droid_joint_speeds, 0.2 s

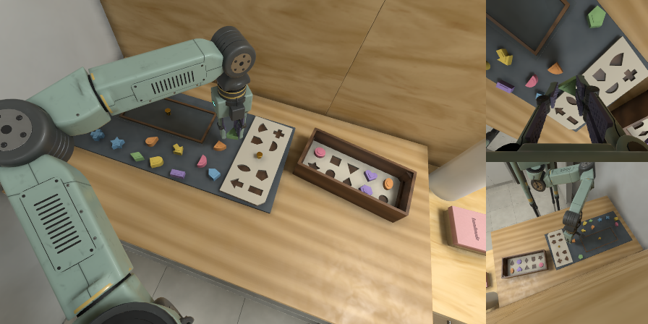R joints -61 109 85 102 70 91 -82, 710 61 105, 0 0 -100, 64 -77 0, 30. Torso joints 618. Base. Camera 321 -78 660, 48 12 -87, 33 -94 5

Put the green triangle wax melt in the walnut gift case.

[0.65, 0.14, 0.12, -0.15, -0.10, -0.06, -1.12, 1.00, -0.002, 0.000, 0.000, 0.00]
